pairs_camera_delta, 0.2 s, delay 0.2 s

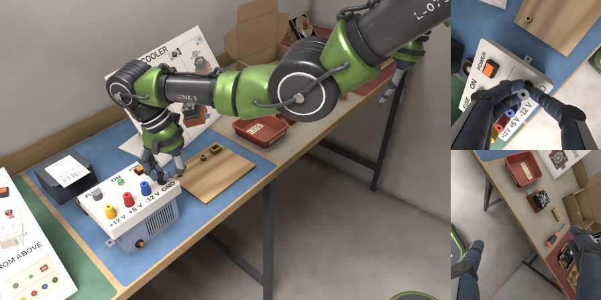R 396 -200 980, -39 41 83, -25 -91 33, 126, tips 0 -75 146, 12 74 147, -12 74 147. L -148 56 840, -15 72 68, 93 33 -14, 7, tips 0 13 144, 12 -10 146, -12 -11 146. Base. Camera 703, -7 -78 -63

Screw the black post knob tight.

R: position x=+0 y=+0 z=+0 index index_x=+0 index_y=+0 index_z=+0 middle middle_x=+0 middle_y=+0 middle_z=+0 | L: position x=-3 y=+1 z=-2 rotation rx=+3.6 ry=+45.4 rz=+36.8 grip=-7 thumb thumb_x=+0 thumb_y=-10 thumb_z=-4 index index_x=+0 index_y=+7 index_z=-3 middle middle_x=+0 middle_y=+6 middle_z=-3 | base forward=+0 left=+0 turn_left=+0.0
